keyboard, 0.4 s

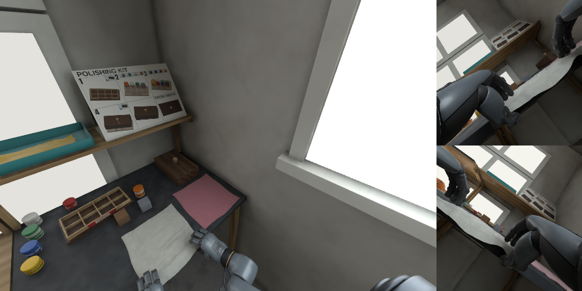R -93 715 363, -63 64 44, -52 -77 37, 31, tips 17 21 124, 26 69 125, 6 69 125, -14 68 121. L -226 715 236, -44 65 61, 38 76 -53, 38, tips 17 -15 123, 26 -70 124, 6 -69 124, -15 -69 121. Base. Head -25 32. Camera 721, 0 53 85, 100 0 0

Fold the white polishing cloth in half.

R> d3 r6 s3 x15 thumb 0 6 0 index -2 -7 0 middle 0 -6 0 ring 1 -8 -1 L> d2 r5 s3 x5 index 0 4 0 middle 0 6 0 ring 1 6 0
